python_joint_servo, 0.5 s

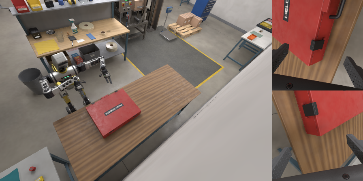R joints 109 5 -88 112 -112 98 15, 409 54 207, 68 0 -74, 74 0 68, 110. L joints 111 100 -90 125 -99 71 -64, 410 415 206, 66 0 -75, -75 1 -66, 110. Torso joints 343. Base. Camera 1347 -109 1512, -39 45 -80, 62 77 13
right.servo_j([1.898, 0.085, -1.538, 1.952, -1.961, 1.716, 0.259])
right.gripper.move(0.110)
left.servo_j([1.932, 1.745, -1.564, 2.181, -1.723, 1.245, -1.116])
left.gripper.move(0.110)
torso.move(0.343)
base.move(0.000, 0.000, 0.000)

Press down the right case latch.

finish()
